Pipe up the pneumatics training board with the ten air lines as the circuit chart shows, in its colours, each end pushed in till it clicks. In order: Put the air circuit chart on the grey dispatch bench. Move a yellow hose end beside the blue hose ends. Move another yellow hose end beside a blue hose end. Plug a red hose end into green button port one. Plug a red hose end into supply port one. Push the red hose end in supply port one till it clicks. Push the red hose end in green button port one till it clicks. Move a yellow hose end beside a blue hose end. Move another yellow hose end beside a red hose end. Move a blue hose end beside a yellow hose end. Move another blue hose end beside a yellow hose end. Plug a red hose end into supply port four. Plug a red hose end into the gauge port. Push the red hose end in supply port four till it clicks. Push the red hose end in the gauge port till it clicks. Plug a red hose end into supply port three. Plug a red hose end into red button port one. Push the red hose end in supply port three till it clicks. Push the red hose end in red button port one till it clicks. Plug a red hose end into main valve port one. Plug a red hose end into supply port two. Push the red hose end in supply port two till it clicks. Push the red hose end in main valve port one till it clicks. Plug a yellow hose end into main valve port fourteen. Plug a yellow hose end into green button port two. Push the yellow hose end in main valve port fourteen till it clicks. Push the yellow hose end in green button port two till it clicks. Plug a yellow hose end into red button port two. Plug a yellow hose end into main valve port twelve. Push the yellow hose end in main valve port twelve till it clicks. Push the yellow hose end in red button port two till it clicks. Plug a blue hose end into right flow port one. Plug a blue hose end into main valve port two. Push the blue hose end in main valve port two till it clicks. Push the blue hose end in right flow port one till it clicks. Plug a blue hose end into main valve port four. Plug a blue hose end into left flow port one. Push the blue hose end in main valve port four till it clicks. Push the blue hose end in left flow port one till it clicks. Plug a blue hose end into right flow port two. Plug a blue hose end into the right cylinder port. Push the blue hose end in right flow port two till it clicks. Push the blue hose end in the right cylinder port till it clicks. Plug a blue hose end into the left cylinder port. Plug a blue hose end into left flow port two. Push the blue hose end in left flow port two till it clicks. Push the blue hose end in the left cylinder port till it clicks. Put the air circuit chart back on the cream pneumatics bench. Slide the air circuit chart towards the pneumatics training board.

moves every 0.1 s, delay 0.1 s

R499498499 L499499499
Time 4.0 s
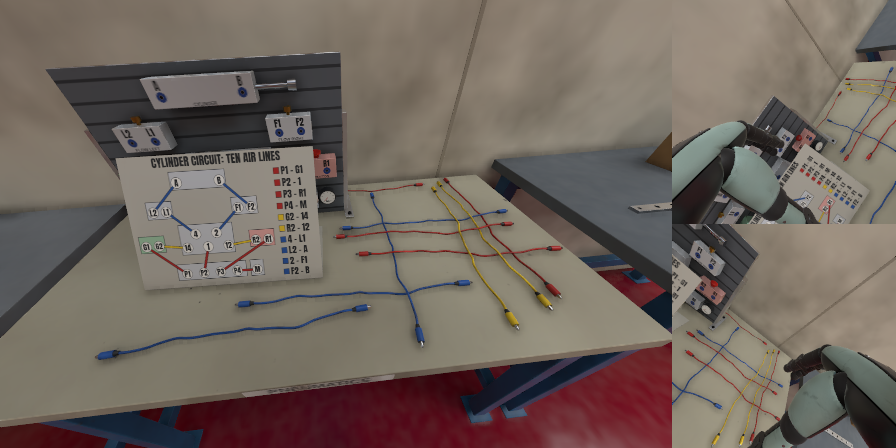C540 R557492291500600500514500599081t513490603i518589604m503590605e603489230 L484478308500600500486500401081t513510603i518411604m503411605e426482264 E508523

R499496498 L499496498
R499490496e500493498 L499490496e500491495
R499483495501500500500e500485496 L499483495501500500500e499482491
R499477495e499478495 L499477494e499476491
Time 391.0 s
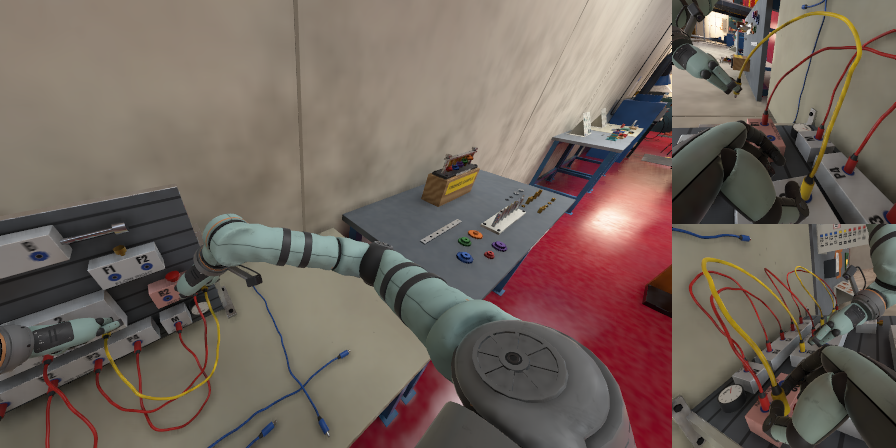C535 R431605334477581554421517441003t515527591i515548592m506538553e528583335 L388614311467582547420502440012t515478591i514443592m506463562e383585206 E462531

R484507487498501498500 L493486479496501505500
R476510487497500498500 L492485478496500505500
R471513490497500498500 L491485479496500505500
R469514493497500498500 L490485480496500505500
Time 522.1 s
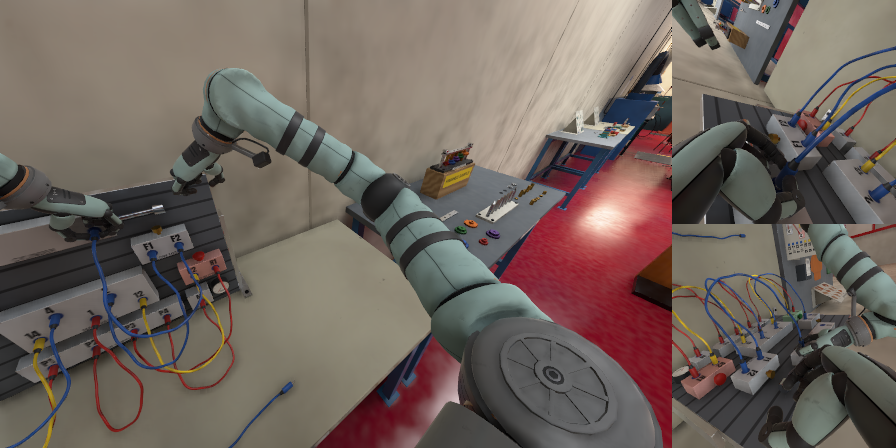C535 R437553353477581554422517440013t514521591i514557592m505536562e526547341 L391570334466593511431484429004t515472590i516451593m506462553e408565257 E462531

Lt500502499i500498499
Lt500503500i500498499
L502498497503501501500t499506500i499494499m500501503
L504498494508504501500t499505501m500501506
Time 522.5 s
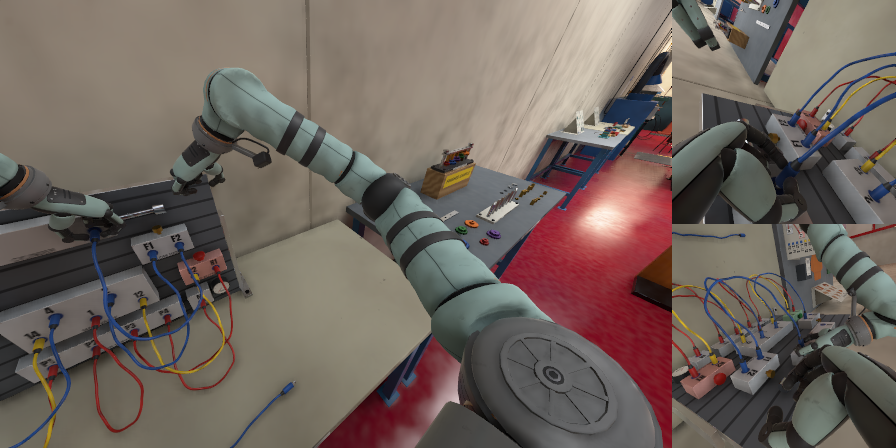C535 R437553353477581554422517440013t514521591i514557592m505536562e527547340 L392571333466593513431484429009t515476590i516448592m506462553e408566256 E462531

L504498492513506501500t499501500i499496500m500502506
L504499491517508502500m500500505
L504500490518509502500t500498500m499500504e502534488
L504500492515508501500
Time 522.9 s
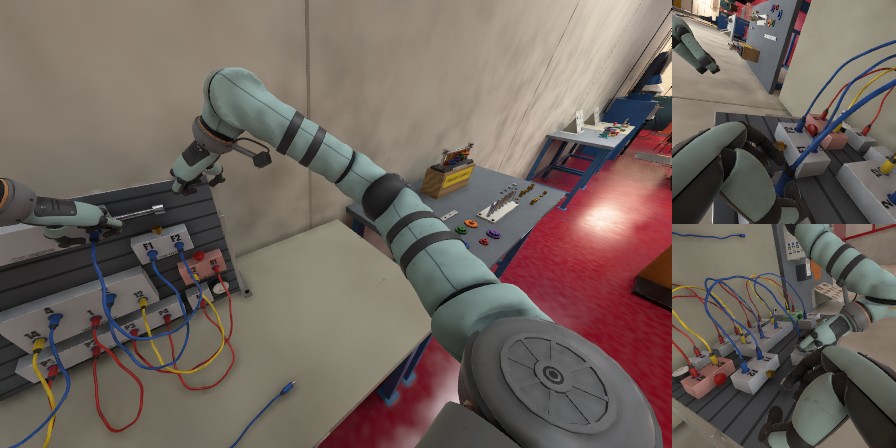C535 R437553353477581554422517440013t514521591i514557592m505536562e527547340 L394570331466586538424498436011t514477590i515444591m506464560e407580251 E462531

L503499495510505501500
L502499497m500500501
hold
hold
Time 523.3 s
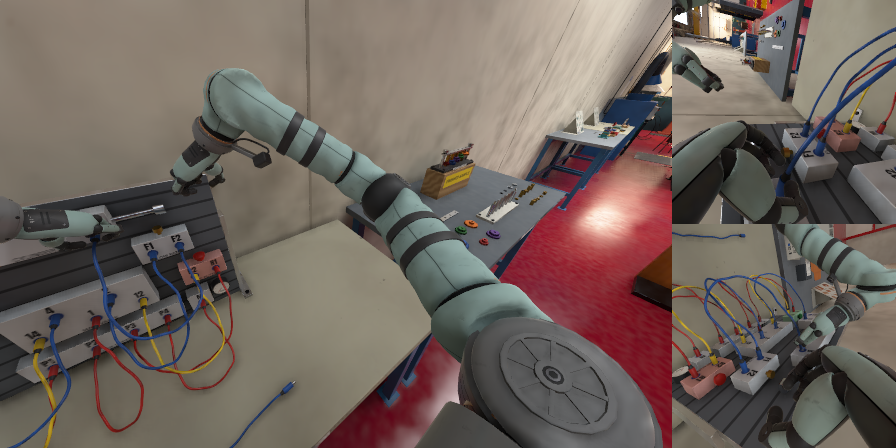C535 R437553353477581554422517440013t514521591i514557592m505536562e527547340 L394571330467582547421503439011t514477590i515444591m505464562e407584249 E462531

hold
L501499498t500496500i500505500
L502498498
Li500505500
L501497500i501505500
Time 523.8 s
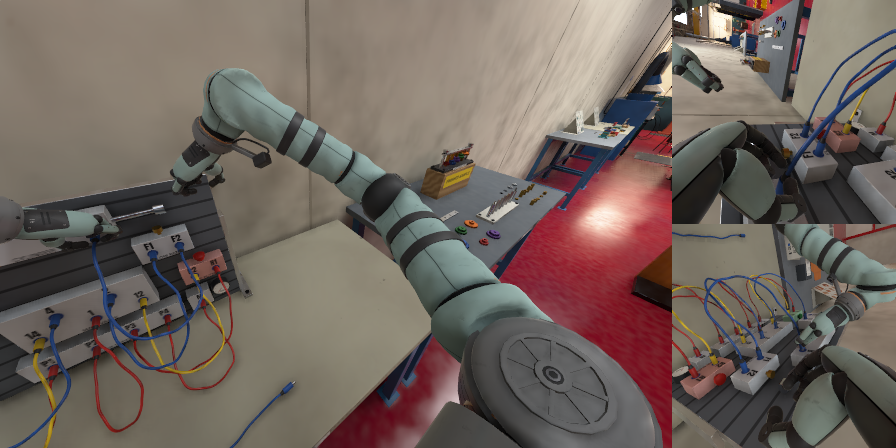C535 R437553353477581554422518440013t514521591i514557592m505536562e527547340 L395571330467582547421503439006t514474590i515448592m505464562e407584249 E462531

L500498500t500498500i500505500
L499498500i500505500
L499499501t500498500i500505500
Lt500497500i501505500
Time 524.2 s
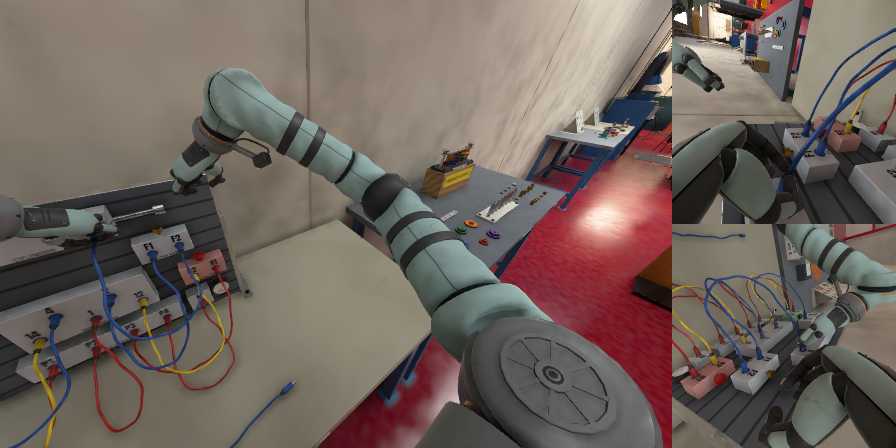C535 R437553353477581554422518440013t514521591i514557592m505536562e527547340 L394570331467582547421503439001t515472590i515453592m505464562e407584250 E462531

L499498501t500500499i500501499
L499498502t500497498i501504497m500500499
L499498502t500494496i501506495m500500497
L499498502t500492497i501507496
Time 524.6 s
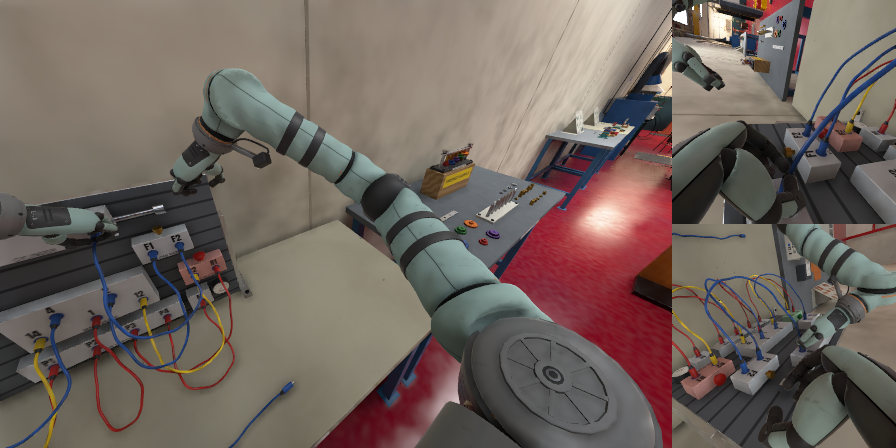C535 R437553353477581554422518440013t514521591i514557592m505536562e526547341 L394570332467582547421503439001t516472590i516454592m505464562e407583251 E462531

Lm500500497
Lm500500497
hold
hold
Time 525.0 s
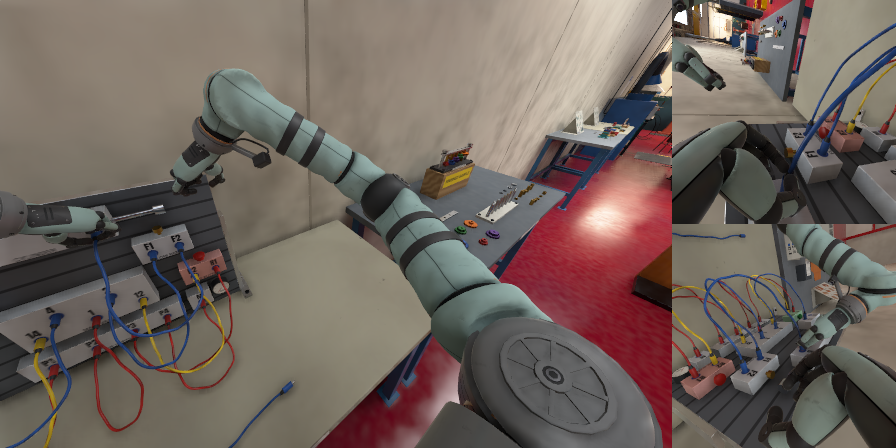C535 R437553353477581554422517440013t514521591i514557592m505536562e526547341 L394570332467582547421503439001t516472590i516454591m505464557e407583251 E462531

L497500501m500500497
L496500501
L495500502
L493500504m500499498
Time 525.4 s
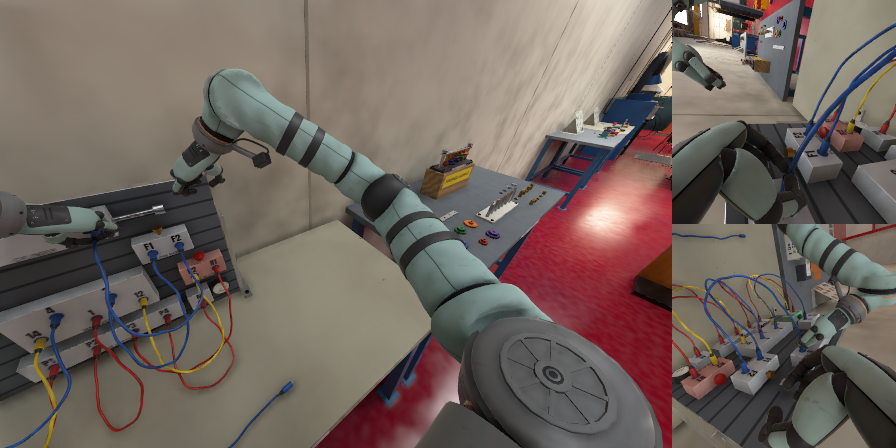C535 R437553353477581554422517440013t514521591i514557592m505536562e526547341 L394570333467582547421503439001t517472590i516454591m505464555e407583251 E462531

L492500505
L491501506
hold
hold
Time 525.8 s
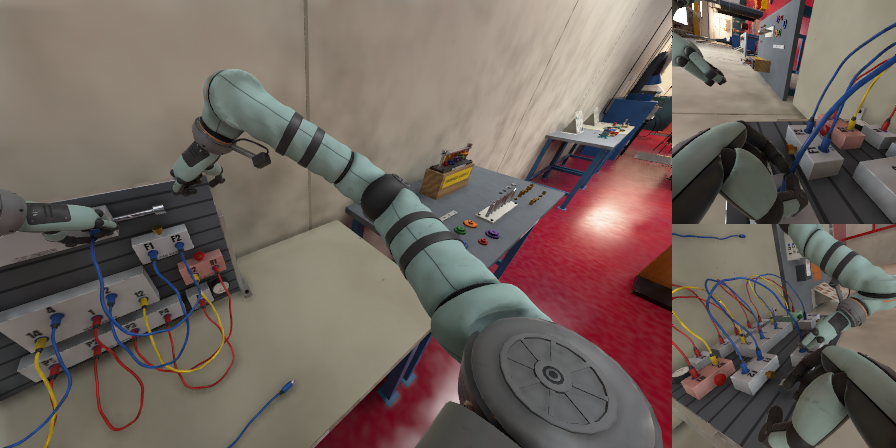C535 R437553354477581554422517440013t514521591i514557592m505536562e525548342 L392569334467582547421503439002t518473591i516455590m505463553e406581252 E462531

hold
L495501502
L497500502t497494497i500502500m500500502
L499499500t497500499i499495501m500501506
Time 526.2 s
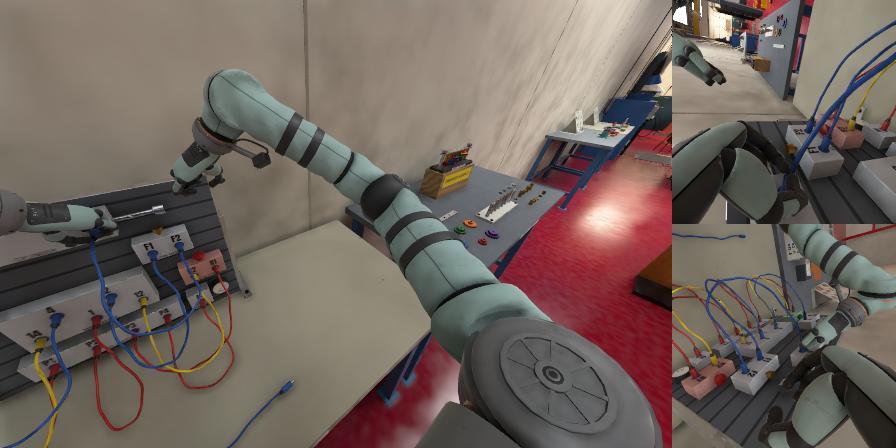C535 R437553354477581554422517440013t514521591i514557592m505536562e525548341 L392569334467582547421503439002t518473591i516455590m505463553e406581252 E462531

L500499499t497504500i499490502m500501505
Lt496505500i498489502m500500507
L501498499t496506501i499491502
L501496498t495506501i499497500
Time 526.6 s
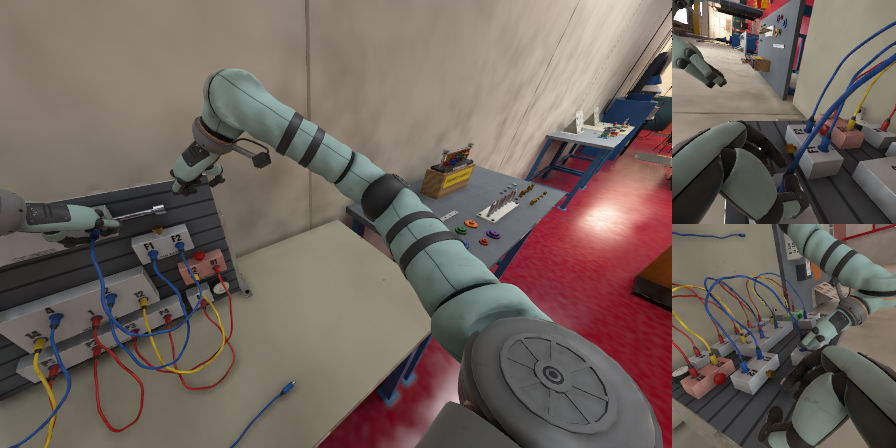C535 R437553353477581554422517440013t514521591i514557592m505536562e527547340 L393569333467582547421503439009t516476590i514445591m505463561e407582251 E462531

L501494497t496504501
L503489495t499500500
L505485493t501499500
L505485493
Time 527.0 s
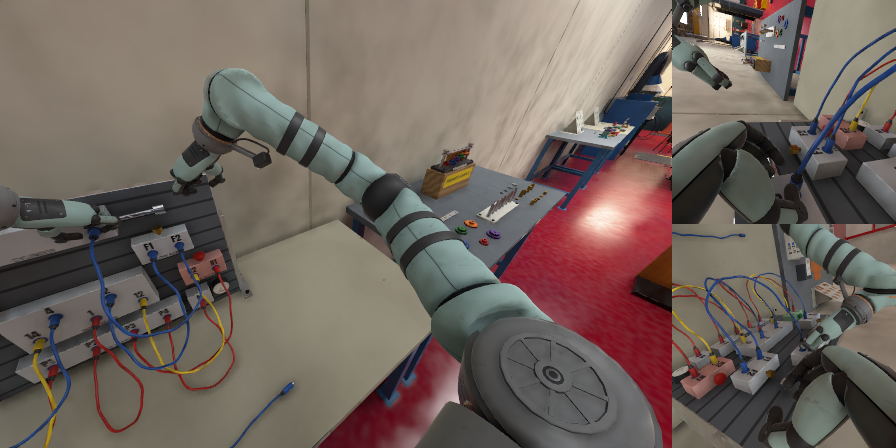C535 R437553353477581554422518440013t514521591i514557592m505536562e527547340 L394566332467582547421503439013t513478591i514444591m505463562e407581251 E462531

L503488495t501499500
L502493497
L501497498
hold
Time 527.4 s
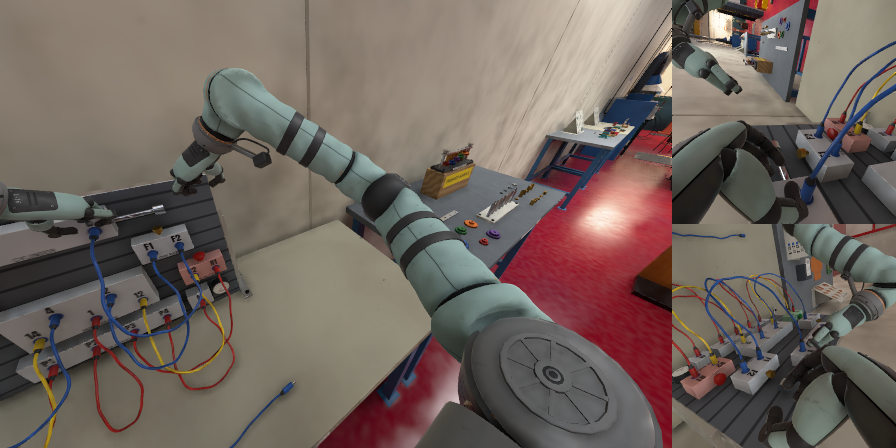C535 R437553353477581554422517440013t514521591i514557592m505536562e527547340 L395563330467582547421503439012t514477590i514444591m505463562e406579251 E462531

hold
R504496494500502500500 L504496494500498500500t500501500i500499500
R508493488500506501500 L509492489500494500500
R514491481499511501500 L515489481500489500500e501509497
R520491477499515501500 L519489473500485500500e499511494
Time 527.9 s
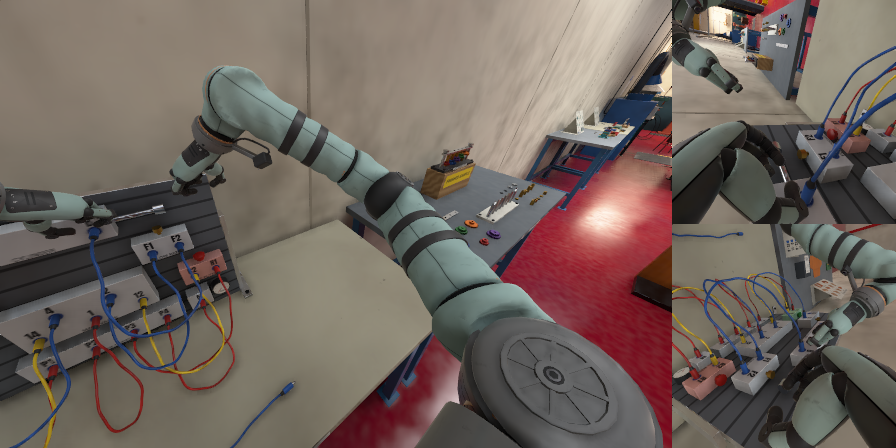C535 R439552351479581555419517444013t514521591i514557592m505536562e529546340 L397562328465582546423503436012t514478590i514443591m505463562e406580250 E462531

R523499478499517502500 L519494469500480500500e496512490
R524509484499519502500e519499502 L515501468500477500500e494512488
R524523493500519502500 L509510469499476500500e494513486
R523534500500519502500 L504517471498476499500e492513484
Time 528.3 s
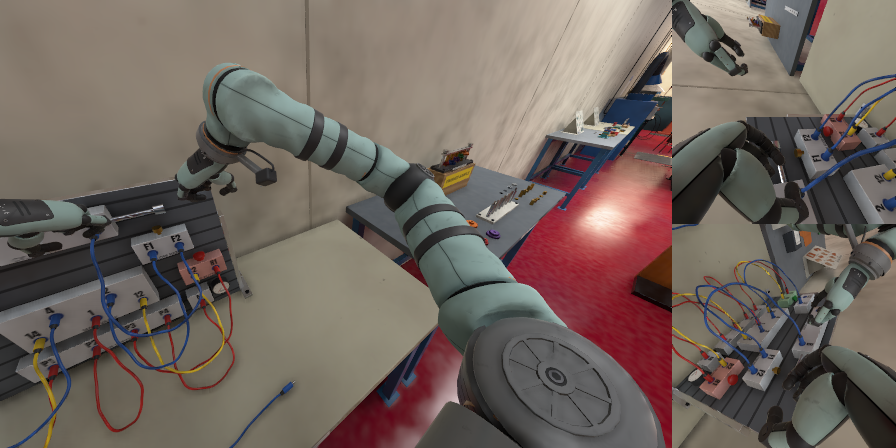C535 R450554343493581559406513470013t514521591i514557592m505536562e539544342 L404560314451581532449503414013t514478590i514443591m505463562e403587245 E462531

R523539503500519502500 L502520471499476499500e483506478
R523540503500519502500 L502522471499475500500e474496472
R522539502500519502500 L502524471499475500500e470486470
R522539503500519501500 L501527470499476499500e470478470
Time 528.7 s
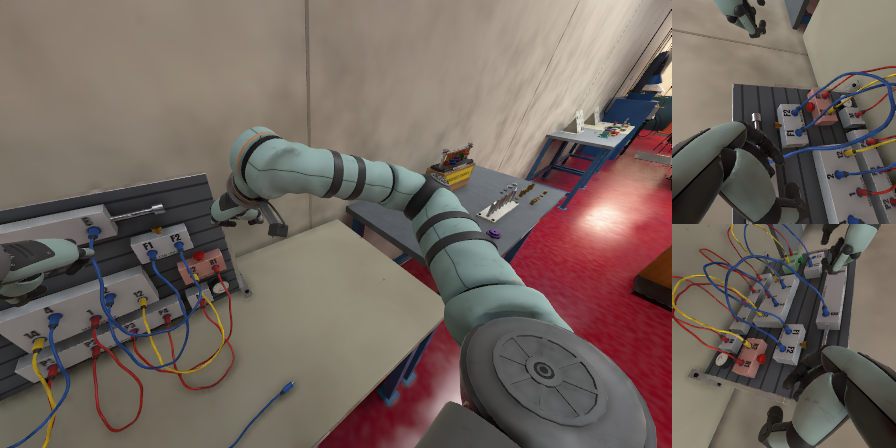C535 R460571344507580559400510498013t514521591i514557592m505536562e548550342 L405570301443581512484503401013t514478590i514443591m505463562e393586233 E462531

R523539504500519501500 L501531471499477499500e471470471
R523539504500519502500 L501534473499477499500e475461476
R523540504501519502500 L501539475498478498500e481461482
R523540504501519502500 L501542477499480498500e488467490
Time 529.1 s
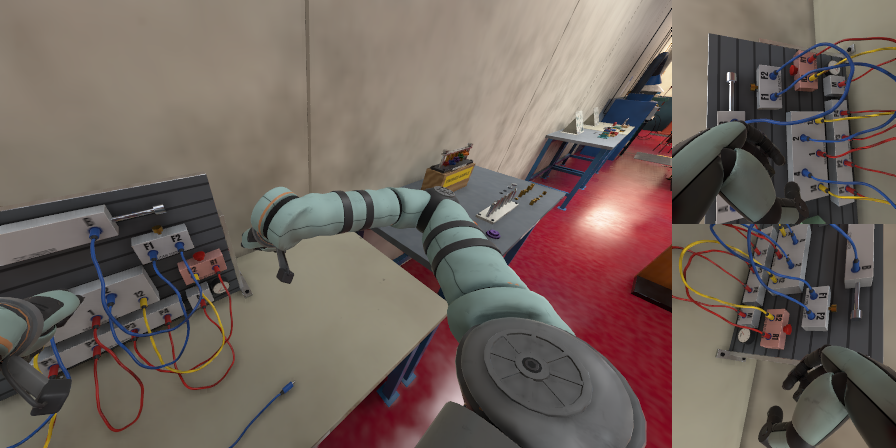C535 R471590346521581555404507527013t514521591i514557592m505536562e553557343 L405585289442581491519502402013t514478590i514443591m505463562e382571223 E462531

R523539504500519502500 L501543479499482498500e494474497
R523539504500519502500 L501545480499483498500e498481504
R523539504501518502500 L501545481500484499500e502488509
R523539504501518502500 L501545481500484499500e504499510
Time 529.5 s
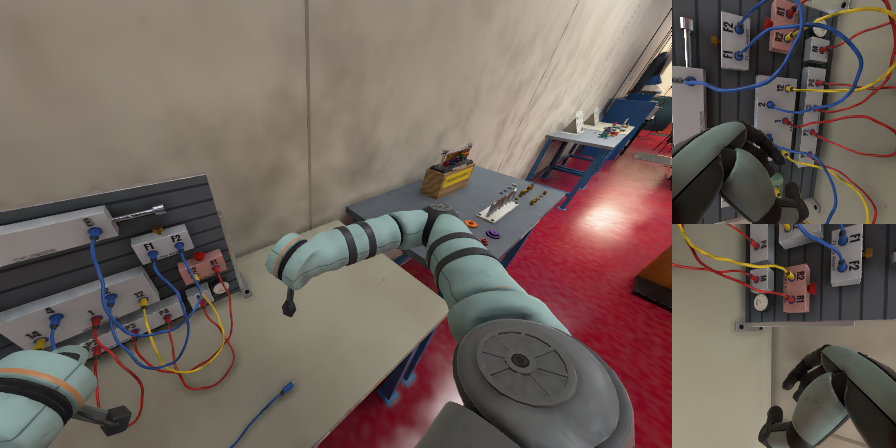C535 R481608348534581548416503554013t514521591i514557592m505536562e556566341 L405605279448582475545501411013t514478590i514443591m505463562e381562223 E462531

R521536504501517502500 L501541482499485499500e505505510
R519532503501516502500 L501537484499487499500e505505511
R514523502501512501500 L501526488500491499500e504504508
R509514501500507501500 L501516492500494499500
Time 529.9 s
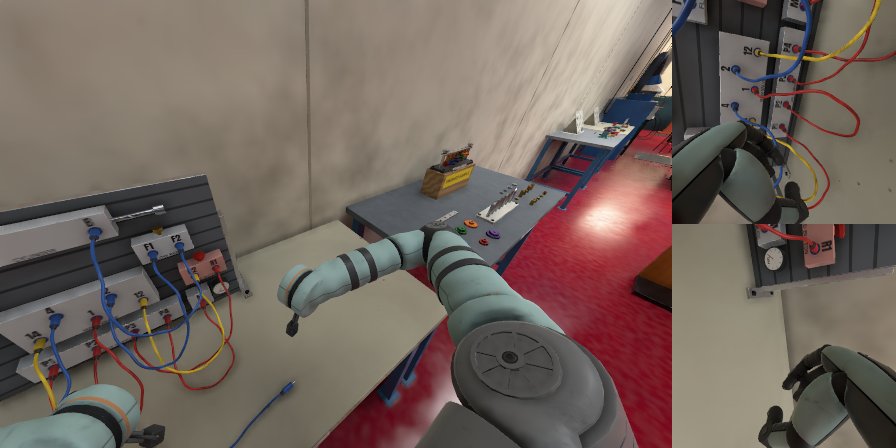C535 R490622350541582540430500571013t514521591i514557592m505536562e558573340 L405622273454582465561501421013t514478590i514443591m505463562e382563227 E462531

R504505499500503500500 L501507496
hold
hold
hold
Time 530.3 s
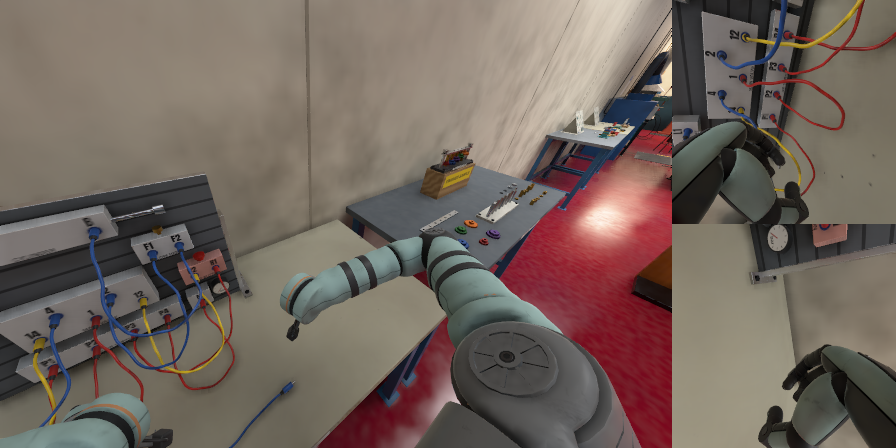C535 R492626350544582538435500576013t514521591i514557592m505536562e558575339 L406627271457582463566500424013t514478590i514443591m505463562e383564228 E462531

R501499499
hold
B495507500
R500498499 B485518500
B476529499
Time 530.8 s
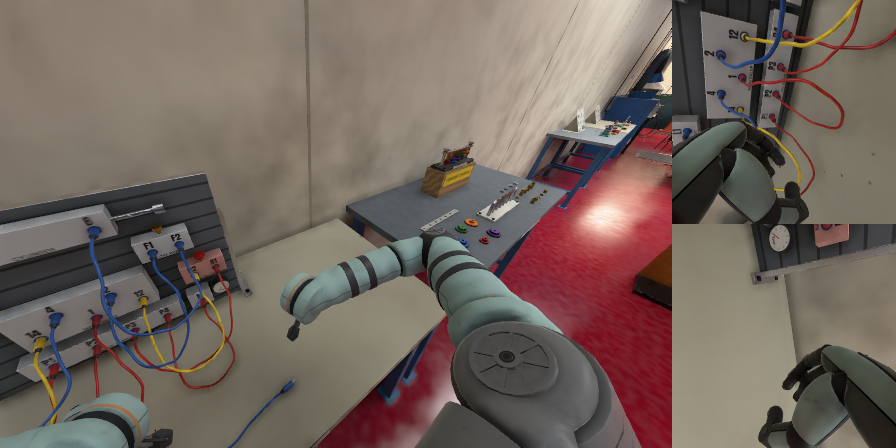C535 R492627349544582537435501576013t514521591i514557592m505536562e557575335 L405627269457582462565499424013t514478590i514443591m505463562e382564224 E462531

B471537499
B468541500
B468541500
B472535500
